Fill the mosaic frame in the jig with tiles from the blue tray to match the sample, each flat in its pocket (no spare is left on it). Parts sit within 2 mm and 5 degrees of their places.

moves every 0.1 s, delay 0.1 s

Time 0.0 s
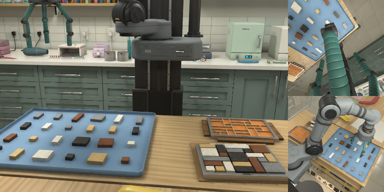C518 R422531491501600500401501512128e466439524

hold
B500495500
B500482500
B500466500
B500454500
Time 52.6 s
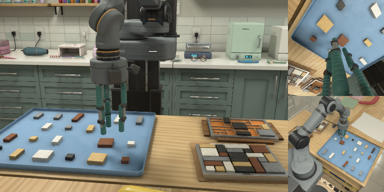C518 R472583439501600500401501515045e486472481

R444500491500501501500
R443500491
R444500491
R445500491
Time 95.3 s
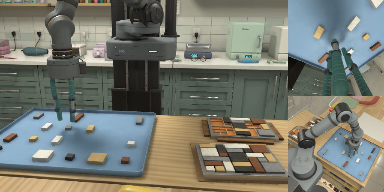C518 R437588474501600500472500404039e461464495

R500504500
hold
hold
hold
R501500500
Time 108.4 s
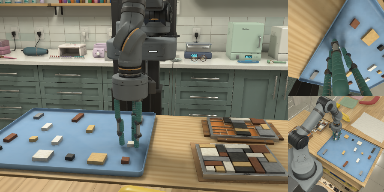C518 R492595444500600500468500405038e500474478

R500500500500500500462
hold
hold
hold
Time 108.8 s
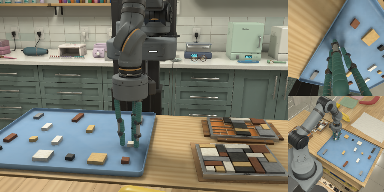C518 R492595444500600500468500405031e500474478

hold
hold
hold
hold
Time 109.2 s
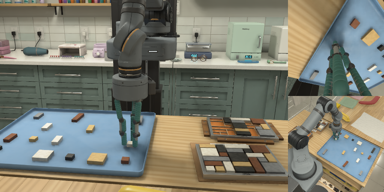C518 R492595444500600500468500405024e500474478

hold
hold
R501492500
R502484500
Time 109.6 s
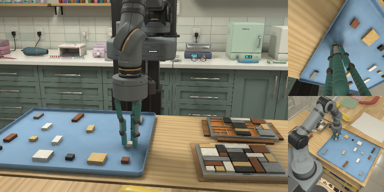C518 R492595444500600500468500405023e500474478

R510477503
R520475506
R533480508500499500500
R543487511
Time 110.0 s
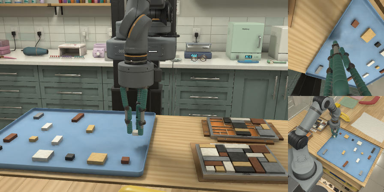C518 R498585445500600499468499405023e503468482

R548494512
R549498512501499500500
R549500512
R548500511500499500500
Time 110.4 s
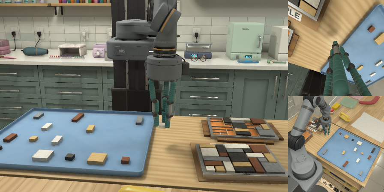C518 R519583451499600500469500405023e517464488

R548500512
R549500512500499499500e531503513
R549501512500499499500e531505514
R548502512500499499500
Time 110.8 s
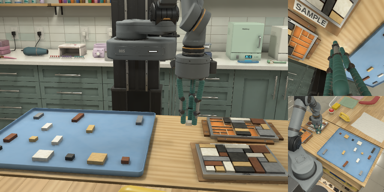C518 R540583456500600500470500405023e531464493

R544504511
R538507509500499499500
R529510507
R519513505500499500500
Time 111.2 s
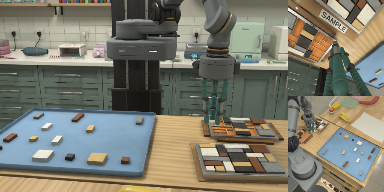C518 R559586461500600500471500404023e545468497

R509512502
R502510500
R500506499
R499503500
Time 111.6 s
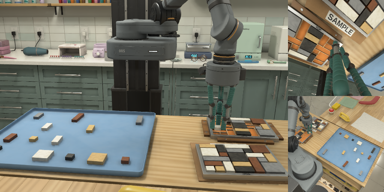C518 R561590461499600500472500404023e547471496

R500501500
hold
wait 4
R499500500
hold
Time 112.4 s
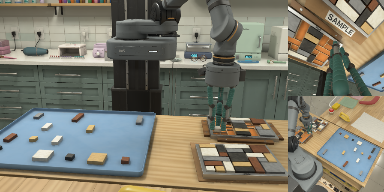C518 R561591461500600500472500404023e547471496

hold
hold
R500502500
R500505500
R501506500
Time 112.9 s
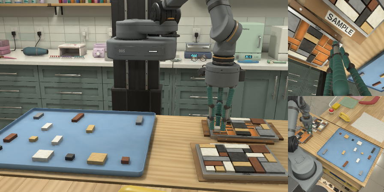C518 R561591461500600500472500404023e547472496

R500506500
R500506500
R500506500
R500504500
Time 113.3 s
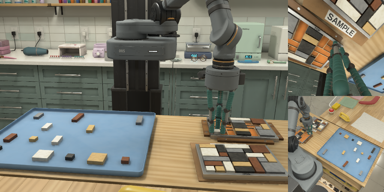C518 R561594461499600500472500404023e547474495

hold
R500501500
hold
R500501500500500500510
R500501500500500500506
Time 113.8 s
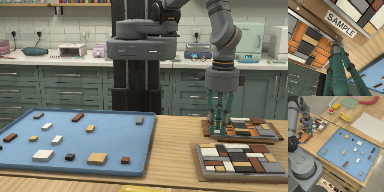C518 R561594461499600500472500404023e547474495

hold
hold
R500499500
R500492500
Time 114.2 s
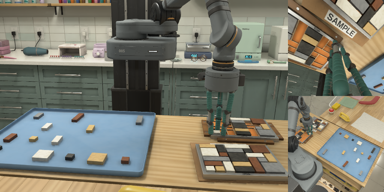C518 R561594461500600500472500404030e547474495

R497483499
R487477495
R474476492500501500508
R460482487
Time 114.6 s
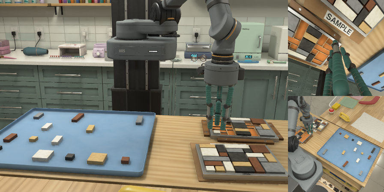C518 R557587460500600500472500404030e543467496

R450490484501501500500
R446497482501502500500
R446499482e466501487
R446500482500501500500
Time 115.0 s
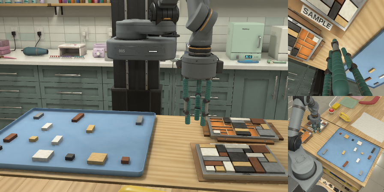C518 R539583454500600500470500405038e531465492

R446500483
R446500482500502501500
R446500482
R446500483
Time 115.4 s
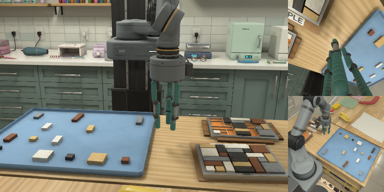C518 R516583446500600500468500405038e516466486

R446500483500501500500
R447500483500502500500
R446500482
R446500482499501501500e466512490
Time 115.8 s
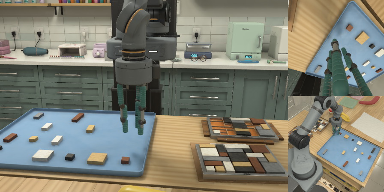C518 R492583438500600501466501406038e500468479

R447500483
R446500482499502500500
R447502482
R453506485500501500500
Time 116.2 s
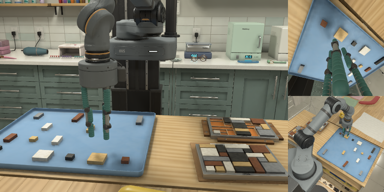C518 R469583430500600500465500406038e484473474

R461509487500501501500
R474513491499501501500
R486514495
R494511497499501500500
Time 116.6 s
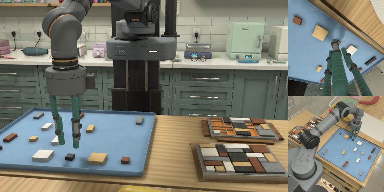C518 R451587424500600501463501407038e470482469

R499506498
hold
hold
hold
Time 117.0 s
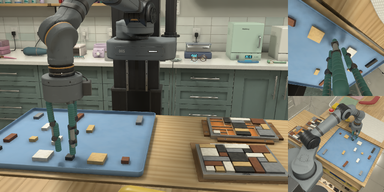C518 R451590424500600500463500407038e470484469

R500505500
R500509500
R500510500
R500510500
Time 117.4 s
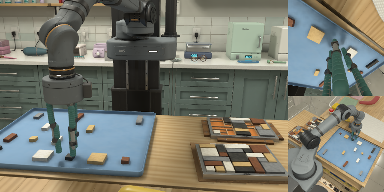C518 R451592424500600500463500407038e470485469

R500507500
R500504500
hold
hold
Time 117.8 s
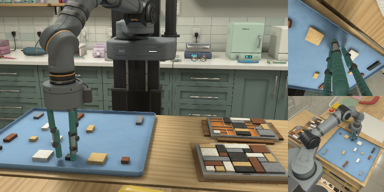C518 R451595424500600500463500407038e469487468

hold
R500500500500500500462
hold
hold
hold
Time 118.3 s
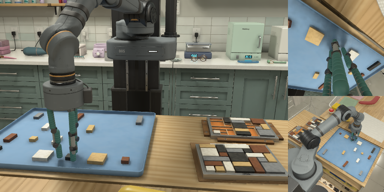C518 R451595424500600500463500407033e469487468

hold
hold
hold
hold
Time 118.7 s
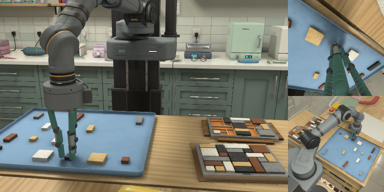C518 R451595424500600500463500407024e470487468

hold
hold
R499495501
R502483500
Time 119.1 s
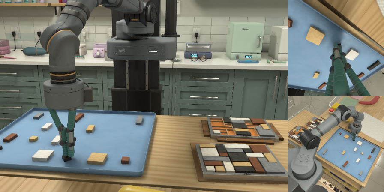C518 R451595424500600500463500407002e470487468

R512475505
R524474510500499500500
R538481515e531478513
R548489518501499500500
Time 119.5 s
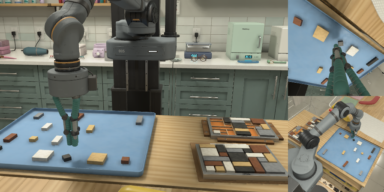C518 R455586426500600499463499407002e474478471

R552496520501498501500
R552499521
R552500521501499500500
R552500520501499499500
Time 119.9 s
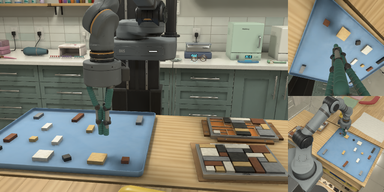C518 R477583435499600499465499406002e490470478

R552500520501499499500
R552500521501499500500
R552500521501498500500
R552500520
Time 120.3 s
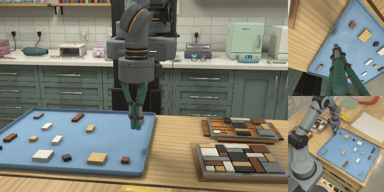C518 R499583444499600500466500406002e506466483

R552500520500499499500
R552500520500499499500e535498519
R552500520500498500500e536499519
R552500521
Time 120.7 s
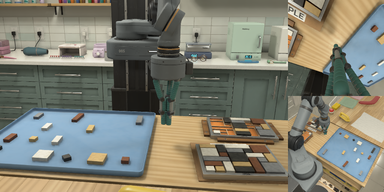C518 R522583453500600500468500405002e521463491

R552500521500499500500
R552501520500499499500
R552500520500498499500
R552500521
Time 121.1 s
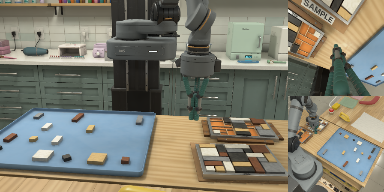C518 R544583462499600500470499405002e536463498

R552500521
R552501520500499499500
R552501520500498499500
R551501520
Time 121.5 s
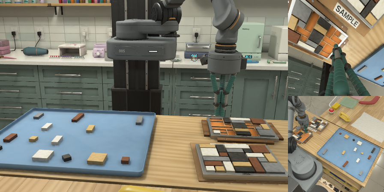C518 R567583471499600500472499404002e550464505

R548502519500498499500
R542505516
R532509512500499499500
R522511508
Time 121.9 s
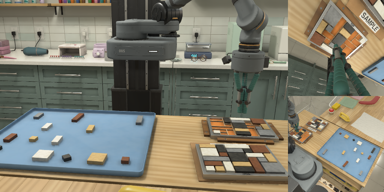C518 R587584480499600500474499403002e562468512

R511511504500499499500e508512503
R504510501
R500507500
R499504500
